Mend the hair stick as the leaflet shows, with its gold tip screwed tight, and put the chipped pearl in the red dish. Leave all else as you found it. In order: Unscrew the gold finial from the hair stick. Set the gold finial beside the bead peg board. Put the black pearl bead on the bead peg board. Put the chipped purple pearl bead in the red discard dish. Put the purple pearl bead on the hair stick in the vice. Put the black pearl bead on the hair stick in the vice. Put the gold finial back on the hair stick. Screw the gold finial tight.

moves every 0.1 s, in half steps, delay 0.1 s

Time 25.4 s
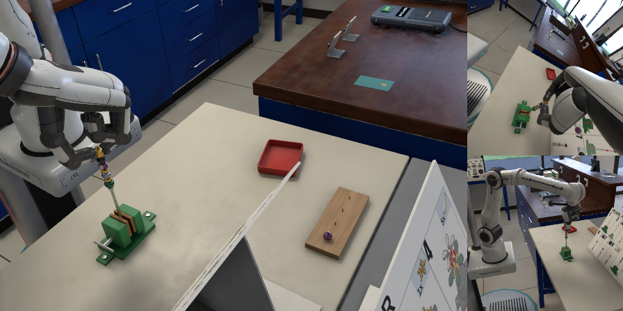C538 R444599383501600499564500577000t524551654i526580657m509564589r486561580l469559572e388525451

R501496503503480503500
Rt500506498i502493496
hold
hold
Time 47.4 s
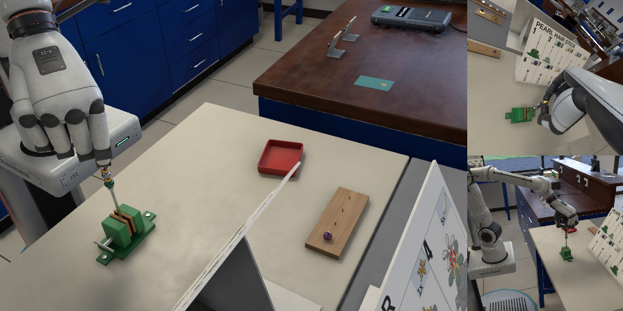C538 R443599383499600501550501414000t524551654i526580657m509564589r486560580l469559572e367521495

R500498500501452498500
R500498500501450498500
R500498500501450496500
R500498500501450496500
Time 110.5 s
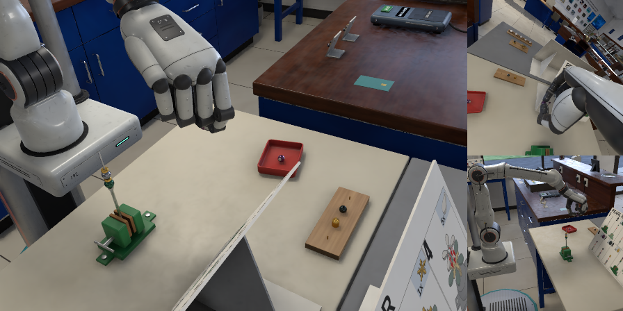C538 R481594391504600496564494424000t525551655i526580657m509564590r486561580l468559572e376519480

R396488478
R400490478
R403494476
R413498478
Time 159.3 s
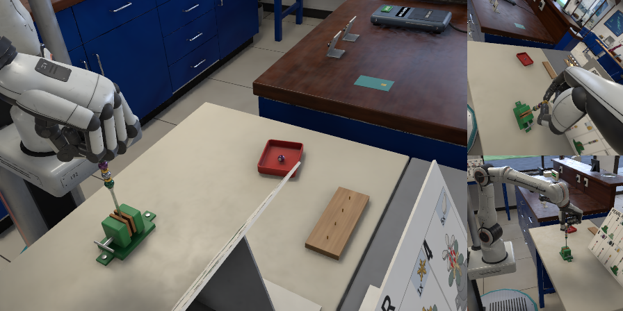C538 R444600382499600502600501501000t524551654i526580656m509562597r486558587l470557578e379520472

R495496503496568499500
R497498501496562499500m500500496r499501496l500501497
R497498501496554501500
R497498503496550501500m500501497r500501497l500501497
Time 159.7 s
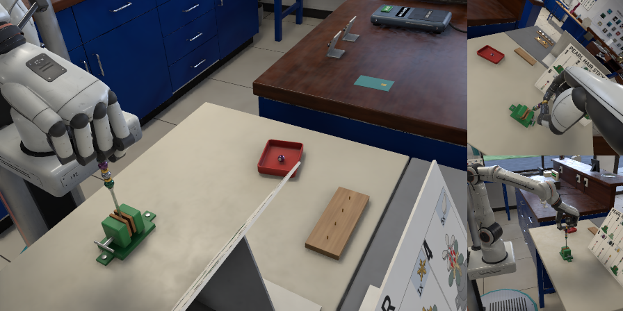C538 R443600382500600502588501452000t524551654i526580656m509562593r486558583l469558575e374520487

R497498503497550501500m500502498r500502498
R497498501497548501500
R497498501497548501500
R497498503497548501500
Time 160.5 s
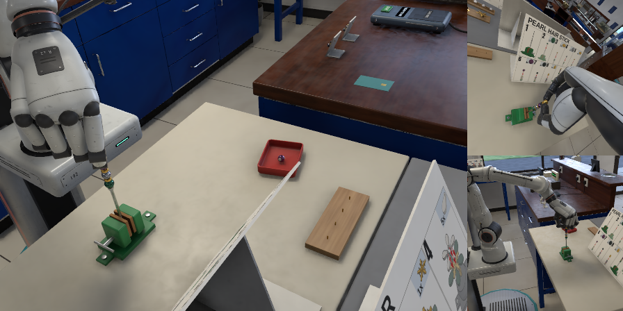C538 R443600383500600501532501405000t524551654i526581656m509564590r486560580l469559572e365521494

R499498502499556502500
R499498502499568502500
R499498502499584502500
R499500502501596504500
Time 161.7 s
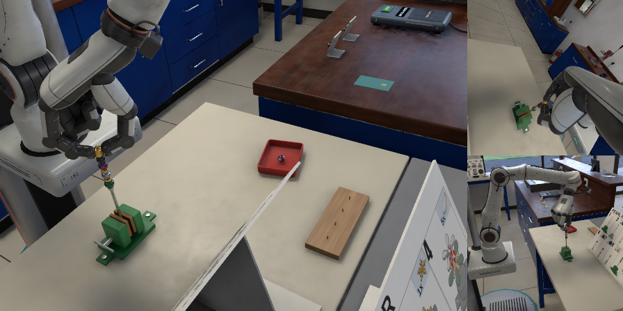C538 R443600385500600499401500489000t524551654i526580656m509564590r486560580l469559572e398524461

hold
Rt501505498i500497499
Rt500502500i500499500
Rt500499500i500501500
Ri500501500
Rt501498500i500502500
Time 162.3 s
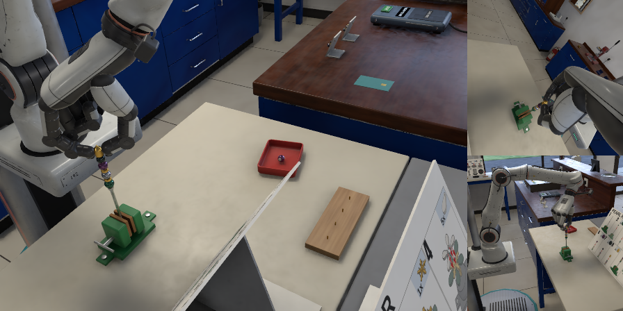C538 R443600385500600500400500491001t523550655i526581656m509564590r486560580l469559572e399524461

Rt501498500i500503500
Rt501497500
hold
Rt500499500i499502500m500499503r500499502l500499502
Ri499502500m500499508r500499505l501498505
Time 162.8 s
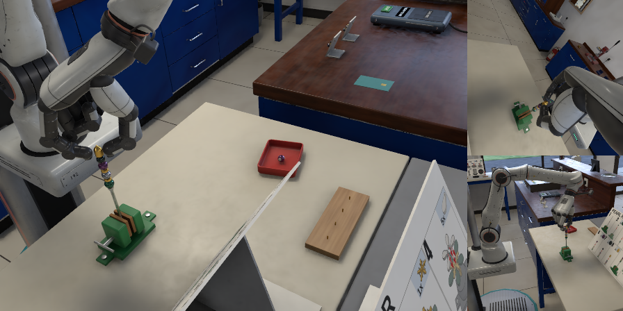C538 R443600384500600500400500491006t524546655i526584656m509564590r486560580l469559572e399524460

R497498501500496500500m500498510r500499505l502496506
R497498501500474500500i500501500m500497507r500498509l501498507
R496498501500448500500m500498505
R496498501500422500500m500500503r500501505l500500504
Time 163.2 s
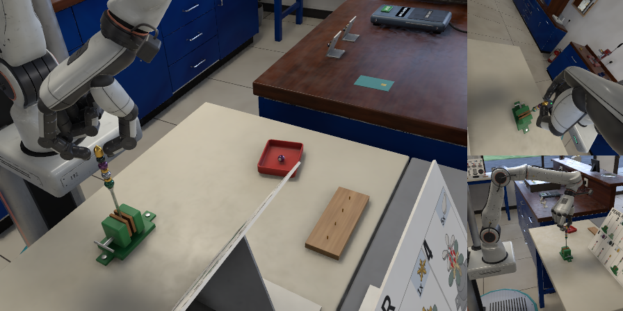C538 R443600384500600500401500483006t524546655i525586656m509561599r486558586l470556579e397523462

R496498499501402498500m500500503r500500503
R496498499501396498500m500501503r500500503l500500502
R496496499499396497500l501500502
R498496499497398497500m500501502r500499501
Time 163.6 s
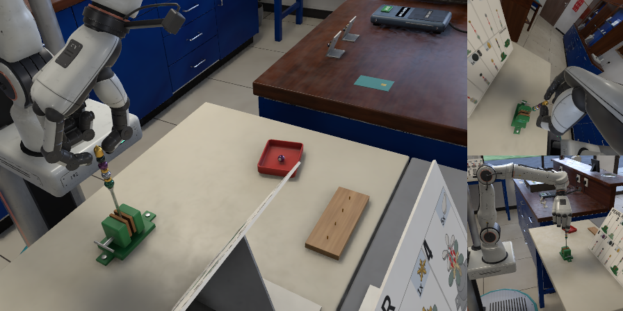C538 R443600384499600502433501426006t524546655i525586656m509560603r486558592l469556583e382520475

R498498499497402495500m500501502
R498498499497416495500
R498496499497436497500
R498496499497442497500
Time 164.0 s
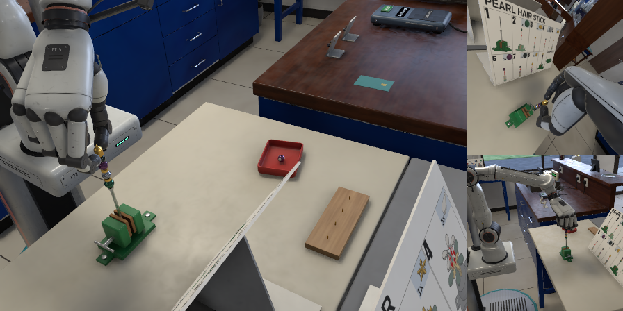C538 R442600383499600501504501400006t524546655i525586656m509561605r486557594l470556584e366521491

R499498497499444496500
R499498497499450496500
R499498497499454497500
R499498497499454497500
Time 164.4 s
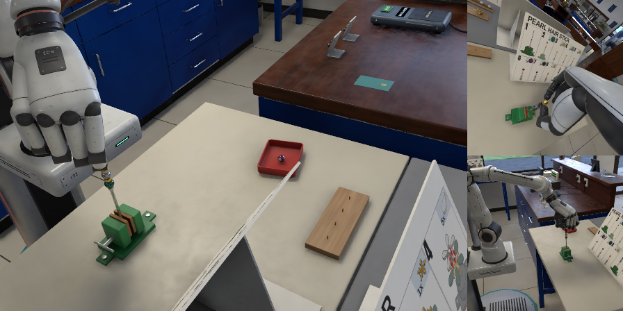C538 R443600383499600501539501408006t524546655i525586656m509561605r486557594l470556584e366521494

R501498496499452497500
R501498498501452498500
R501498498501452498500
R501500498501450496500
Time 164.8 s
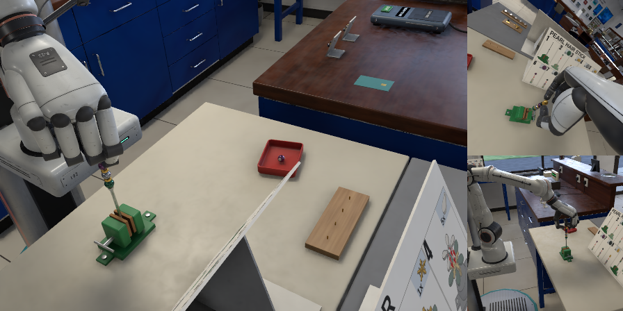C538 R443599383499600500572501431006t524546655i525586656m509561605r486557594l470556584e370520493

R501500498501450496500
R501500498503446499500
R501498498503440499500
R503500499503434499500
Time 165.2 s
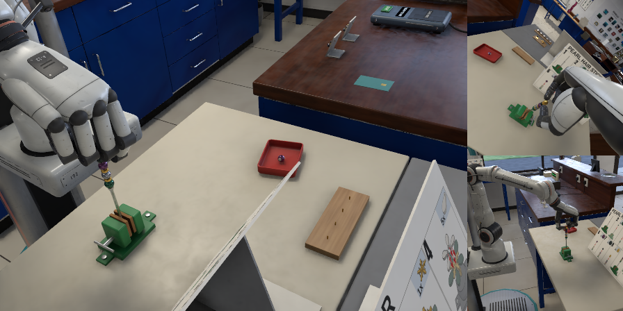C538 R443599383499600499593500464006t524546655i525586656m509561605r486557594l470556584e375519484

R502500501503428499500
R502500501504422499500
R502500501504414499500
R502502501504410501500
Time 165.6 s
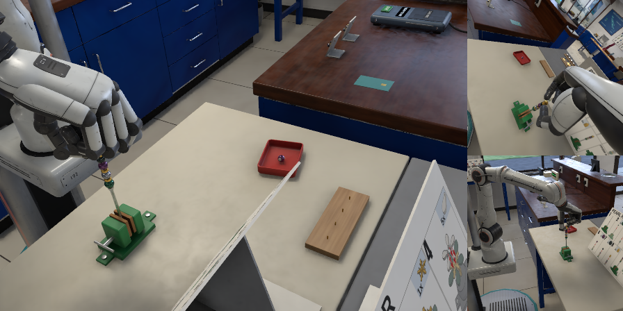C538 R444599383500600499599500512006t524546655i525586656m509561605r486557594l470556584e380520471

R502502501504406501500t500502500i500498500
R502500501504418501500t500505500i500495500
R502500501504434501500
R501500503505460504500t500504500i500495500
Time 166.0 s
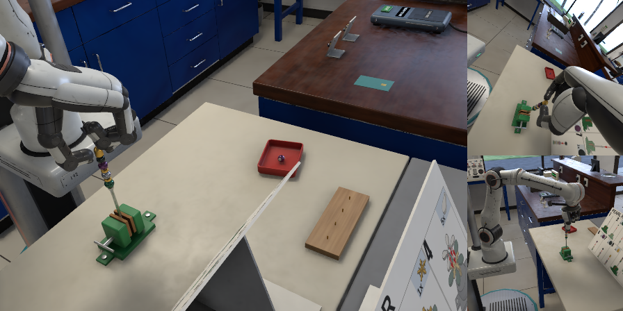C538 R444599383501600498571501571003t524548655i525585657m509561605r486557594l470556584e387524453

R501500503505488504500t500503500i500495500
R499500502503522503500t500500499i500498499m500501499
R498500499502550501500t501502498i501497498m500500497r500501497l500500498
R496500501500574500500t501504497i501496497m500499495r500500496l501500496
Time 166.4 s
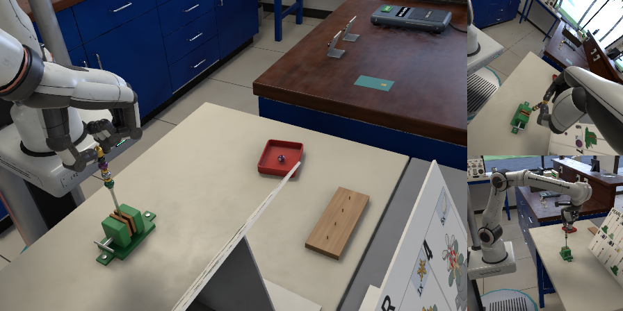C538 R444599383500600500563500578000t524551655i526581657m509561605r486557594l470556584e389526449

R496498501498588499500m500500495r500500496
R496498501496592499500t501506498i501495498m500500495r500500496l501501496
R496498501496590499500m500500495r500500496l501501496
R496496501496586499500m500500496r500501496
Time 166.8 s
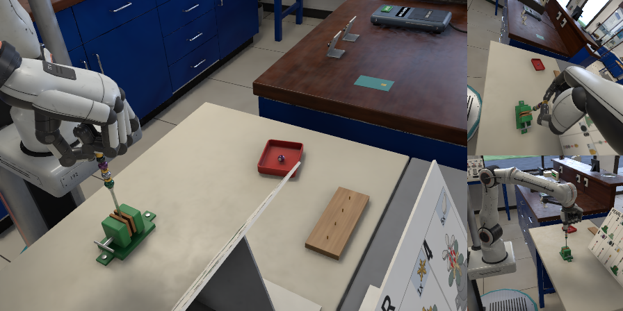C538 R444600382498600501596501528000t524551654i526580656m509562599r486557589l470556580e382521464

R496498501495576496500m500500496r499501496l500501497
R495498503494570498500t501505498m500500496r499501496l500500497
R497498503496566499500m500500496r499501496l500501497
R497498501496560499500
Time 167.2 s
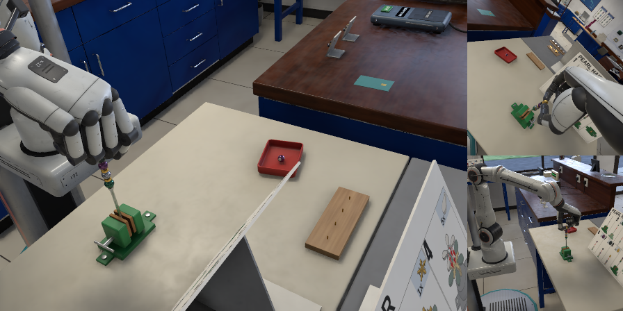C538 R443600382500600502595501470000t524552654i526580656m509562594r486558584l470558576e376519482

R497498501496554501500m500502498r500502498l500501498
R497498501496548501500
R497498501497548501500
R497498501497548501500m500501499r499502498l500501499
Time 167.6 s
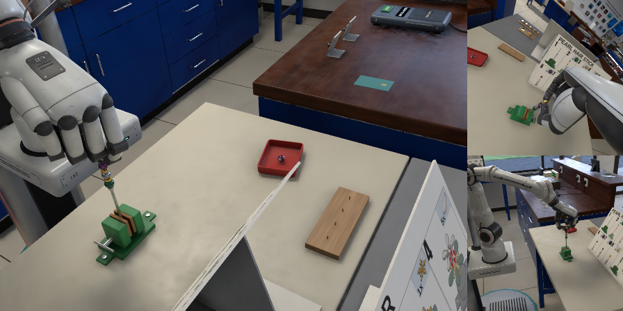C538 R443600383500600501575501434000t524551654i526580656m509563590r486559581l469559573e371520492

R497498501497548501500
R499498502497546501500
R499498502497546501500
R499500502499550502500
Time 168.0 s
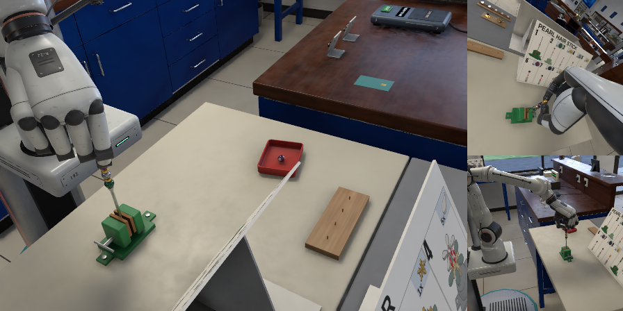C538 R443600383501600501543500409000t524551654i526580656m509564589r485561579l469560572e366521495

R499500502499552502500
R499500502499554502500
R497498501499558502500
R499498502501572504500
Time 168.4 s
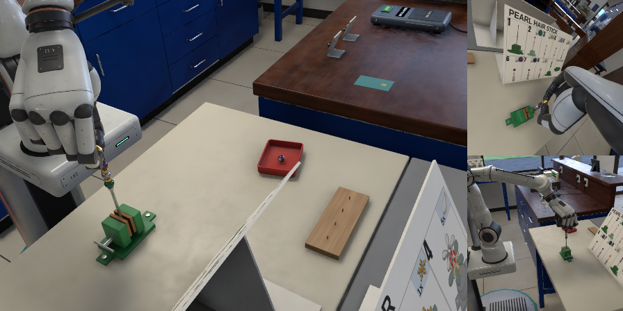C538 R442600383501600500509500400000t524551654i526580656m509564589r485561579l469560572e365521492

R499500502501588504500
R499500502501600503500
R499498502501602503500
R499498502503602503500
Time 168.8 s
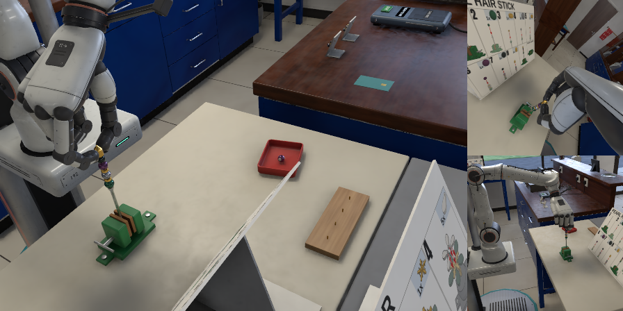C538 R442600384502600499448500415000t524551654i526580656m509564589r485561579l469560572e375519480

R502500501505604504500
R502500501506592502500
R500500500504572501500
R498500499504544501500
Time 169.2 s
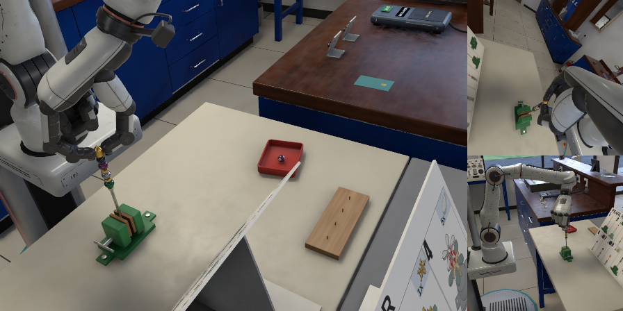C538 R443600384501600499404500472000t523550655i526579656m509564589r485561579l469560572e394522465

R498500499
hold
Rt503507497
Rt503506498i500497499
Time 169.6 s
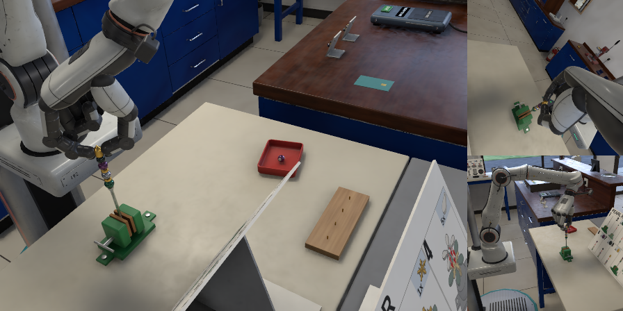C538 R443600385500600499400500491000t523550654i526579656m509564589r485561579l469560572e399524461

Rt501502499i500499499
Rt499500500i500501500
Rt499499500
Rt500498500i500502500
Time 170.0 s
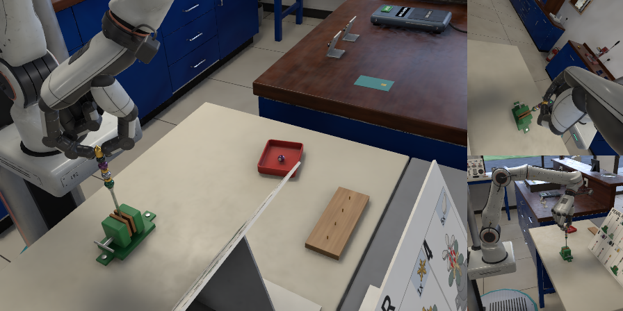C538 R443600385500600500400500491001t523550655i526580656m509564589r485561579l469560572e399524461

Rt501498500i500502500
Rt501497500i500504500
Rt501497500
Rt500498500i499503500m500499502r500499502l500499502
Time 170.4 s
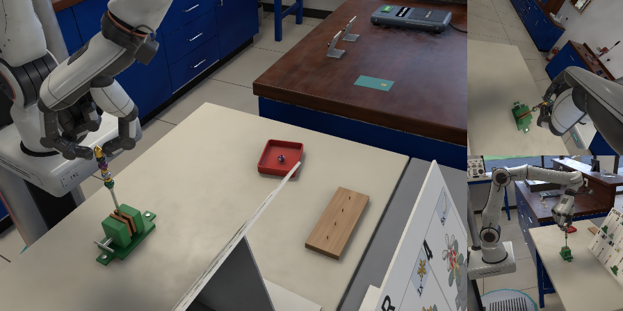C538 R443600384500600500400500491005t523547655i526583656m509564589r485561579l469560572e399524460

Rt500501500m500499508
Rm500497511r501497509l501497507
R497498501500480500500i500501500m500498510r501498506l502496506
R496498501500452500500m500500507r500499504l501498507
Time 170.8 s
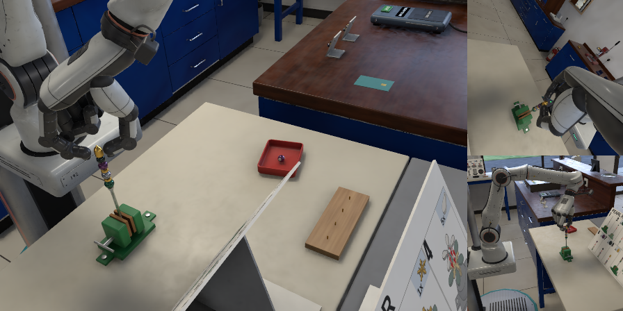C538 R443600384500600500400500491006t524546655i525586656m509562597r486559583l468558575e399524460

R496498501501426498500t501500500m500500503r500500503l501499505
R496498499499406497500m499501503l500501504
R496496499499398497500r500500503l501500503
R496496501499398497500r500500503
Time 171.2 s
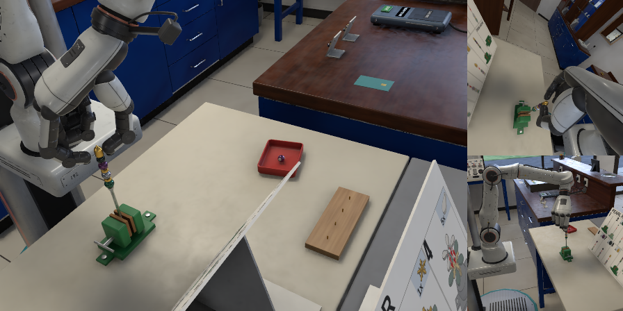C538 R443600384500600501424500436006t525547655i525587656m509561604r486558590l469556583e383520475

R498498499499396497500m500500501
R500498500497398497500r500500503
R498498499497414497500
R498496499497432495500
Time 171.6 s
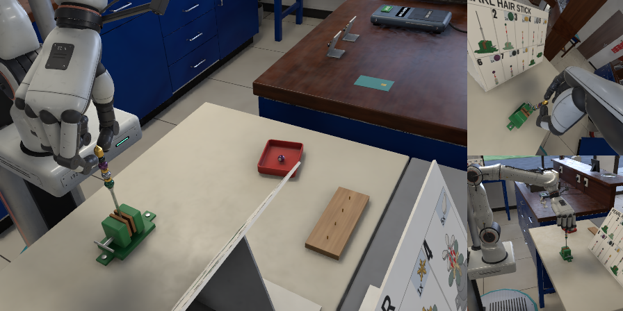C538 R443600383498600502481501402006t525547655i526587656m509562605r486558592l470555585e370520486

R499498497499442496500
R499498497499446496500
R499498497499450496500
R499498497499452497500
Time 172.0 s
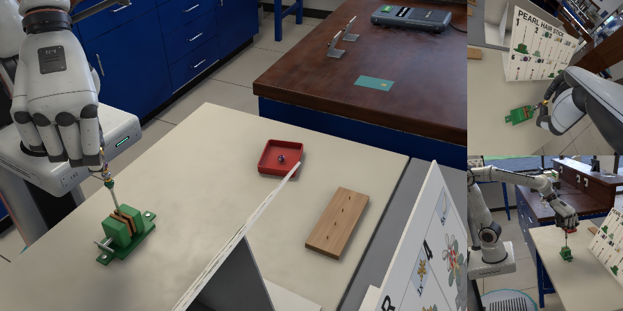C538 R443600383499600501528502404006t525547655i526587656m509562605r486558594l470555585e366521493

R499498497499454497500
R501498498499454497500
R501498498499452496500
R501498498501452496500
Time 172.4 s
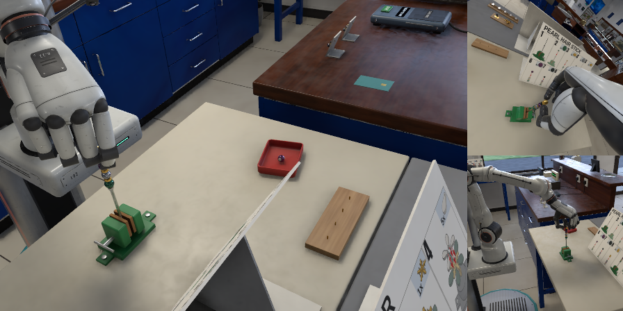C538 R443600383499600500561501420006t525547655i526587656m509562605r486558594l470555585e368521494

R501500498501452498500
R501498498501450498500
R501500498501446498500
R501498498503440499500
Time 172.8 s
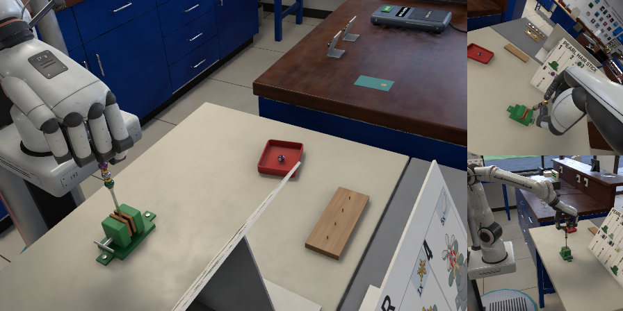C538 R443599383499600499588500453006t525547655i526587656m509562605r486558594l470555585e374520487

R502500501503436499500
R503500499503432499500
R502500501504424499500
R502500501504414499500
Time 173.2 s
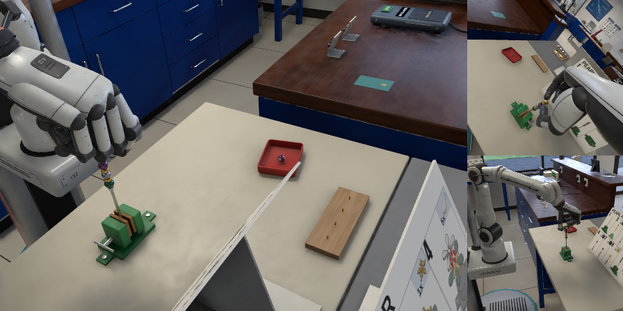C538 R444599383500600498600500493006t525547655i526587656m509562605r486558594l470555585e378519477

R502500501504410501500
R504500501504408501500t500501500
R504502501504416501500t500505500i500495500
R501502503506430502500
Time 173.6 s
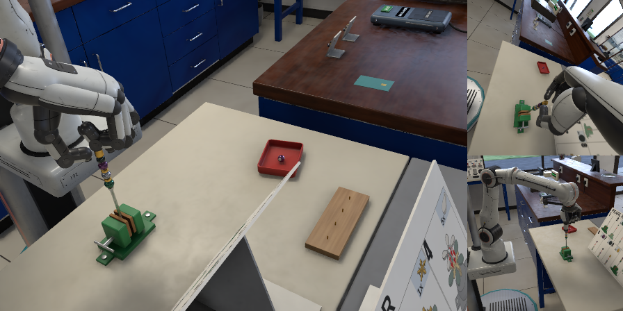C538 R444599383501600498582501557006t525547655i526587656m509562605r486558594l470555585e385522457

R501500503505454504500i500495500
R500500500503482503500t500498500i501495500
R499500502503516503500i501495500
R497500501502544501500t500501499i500499499
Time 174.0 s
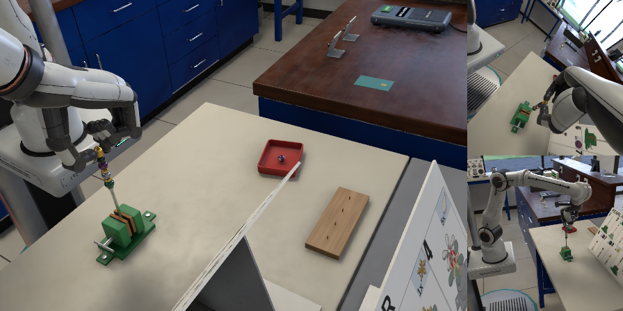C538 R444600383501600499557500582000t525550655i526582657m509561605r486558594l470555585e390526448

R496498499500568500500t500504498i500498498m500500497r499500497l500501497
R494498498500586500500t500506497i500496497m500500495r499500496l501500496
R496498499498594499500r500500496l501501496
R496498501496592499500t501505498i501495498m500500495r500500496l501501496
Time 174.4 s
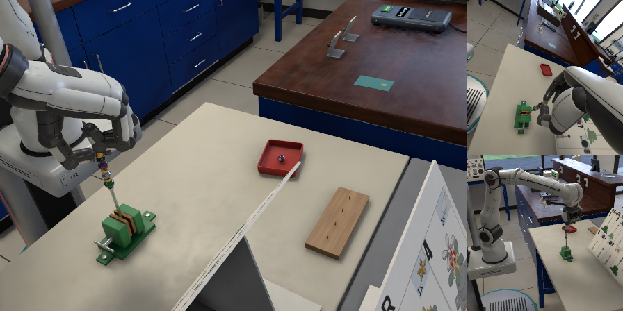C538 R444600383499600501588501547000t524551654i526581656m509562602r486558591l470556582e384522458

R496496501495586496500m500500496r500501496
R496496501495578496500m500500496r500501496l500501497
R496496501496570499500m500500496r500501496l500501497
R496498501496568499500m500500496r500501496l500501497
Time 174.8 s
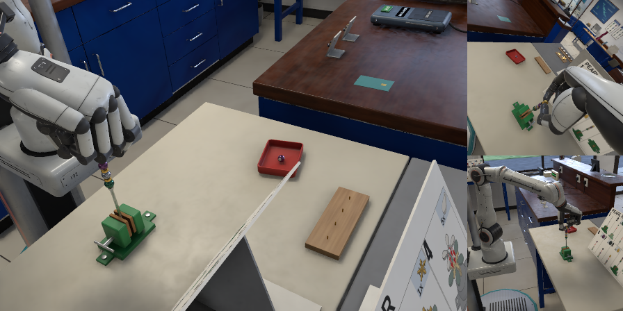C538 R444600382499600502599501485000t525551654i526580656m509562597r486558586l470557578e377519477

R496498501496560499500m500500496r500501496l500501497
R497498503496554501500m500501496r499501496l500501497
R497498501496550501500
R497498501497550501500m500502498r499502498
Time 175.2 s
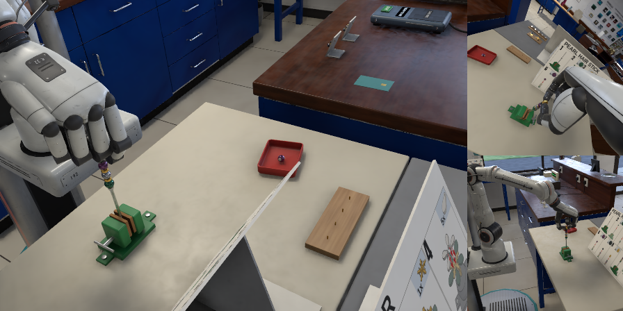C538 R443600383500600502582501443000t525551654i526580656m509562592r486559581l469559574e372520490

R497498501497548501500
R497498501497546501500
R497498501497546501500
R497498501497546501500
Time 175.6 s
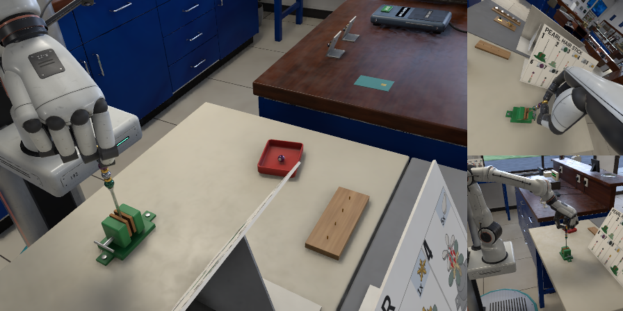C538 R443600383500600501556501417000t525551654i526580656m509564589r485561580l469559573e368521495

R499498504499548502500
R499498502499552502500
R499500502499554502500
R497498501499556502500
